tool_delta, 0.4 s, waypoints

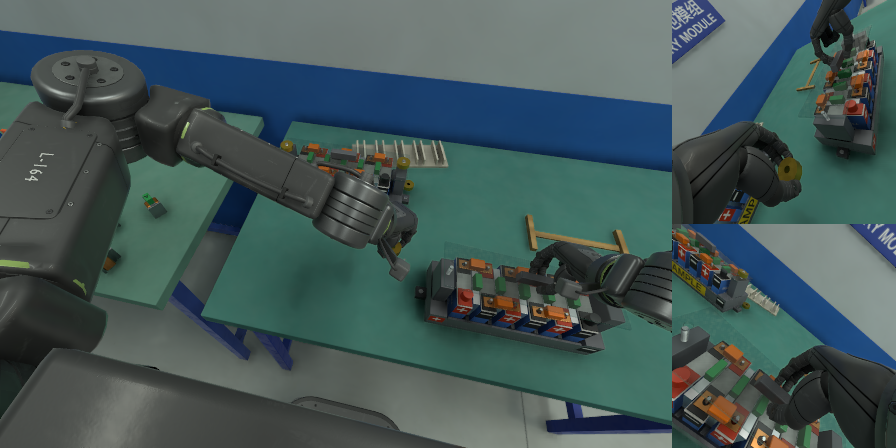R 339 468 215, -8 100 1, 22 1 98, 21, tips 13 22 104, 20 55 106, 5 56 105, -8 34 55, -18 33 50. L 95 447 266, 0 100 0, -73 0 -68, 22, tips 13 -21 104, 20 -56 105, 5 -56 105, -8 -36 47, -18 -35 43. Base. Head 12 55. Camera 1467, 0 82 57, 100 0 0

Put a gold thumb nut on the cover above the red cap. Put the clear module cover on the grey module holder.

R500500502499500500490t500505500i500498499m500492500r500500500l500500500 L500500500500500500485t501488497i499506499m500507497r500500500l500500500 B500500500 E501500
